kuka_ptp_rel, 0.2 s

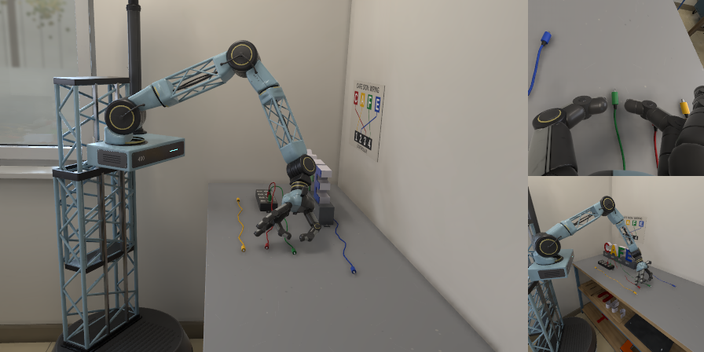R joints -28 59 -21 97 130 -36 31, 793 -37 45, 23 -67 -71, -89 -44 13, 26, tips 0 -26 158, 30 124 157, 0 23 160, -30 125 157. Torso joints 630. Base. Camera 1334 -1477 630, -41 88 -24, 90 43 4

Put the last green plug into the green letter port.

PTP_REL {A1 0.24, A2 1.05, A3 0.19, A4 -0.13, A5 -0.47, A6 0.87, A7 0.36}
GRIP(25.9)
